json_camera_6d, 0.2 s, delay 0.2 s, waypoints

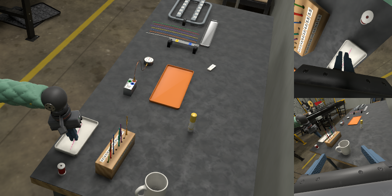R 90 320 948, -24 -33 91, 97 -3 24, 110. L -282 150 1296, 17 71 69, -99 12 12, 7. Camera 1068, 8 -75 -66
{"right": {"position": [0.090, 0.320, 0.948], "rotation": [0.049, -0.944, -0.326, 0.970, -0.033, 0.242], "gripper": 0.110}, "left": {"position": [-0.282, 0.150, 1.296], "rotation": [-0.006, 0.696, -0.718, -0.985, 0.118, 0.123], "gripper": 0.007}}

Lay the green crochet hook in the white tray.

{"right": {"position": [0.090, 0.321, 0.949], "rotation": [0.048, -0.944, -0.326, 0.970, -0.034, 0.242], "gripper": 0.110}, "left": {"position": [-0.250, 0.147, 1.258], "rotation": [0.284, 0.360, -0.889, -0.899, 0.423, -0.115], "gripper": 0.008}}
